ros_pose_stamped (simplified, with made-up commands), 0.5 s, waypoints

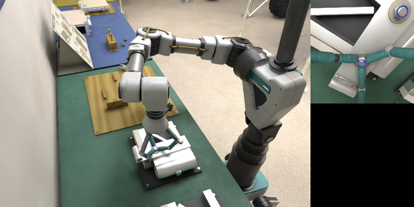R 519 46 56, 0 0 -100, -14 99 0, 16, tips 0 -14 168, 12 7 168, -13 7 168. Base. Camera 658 509 730, -21 -72 -66, -96 28 0
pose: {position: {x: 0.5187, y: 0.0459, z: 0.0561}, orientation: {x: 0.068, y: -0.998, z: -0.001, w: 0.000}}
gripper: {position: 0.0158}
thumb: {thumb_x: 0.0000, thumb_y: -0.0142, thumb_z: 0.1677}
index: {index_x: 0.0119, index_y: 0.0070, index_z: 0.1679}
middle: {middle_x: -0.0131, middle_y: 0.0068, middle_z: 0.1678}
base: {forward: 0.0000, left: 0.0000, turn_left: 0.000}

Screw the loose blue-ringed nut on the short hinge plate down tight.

pose: {position: {x: 0.5184, y: 0.0456, z: 0.0579}, orientation: {x: 0.504, y: -0.864, z: 0.003, w: 0.000}}
gripper: {position: 0.0245}
thumb: {thumb_x: 0.0000, thumb_y: -0.0192, thumb_z: 0.1668}
index: {index_x: 0.0160, index_y: 0.0090, index_z: 0.1677}
middle: {middle_x: -0.0169, middle_y: 0.0091, middle_z: 0.1679}
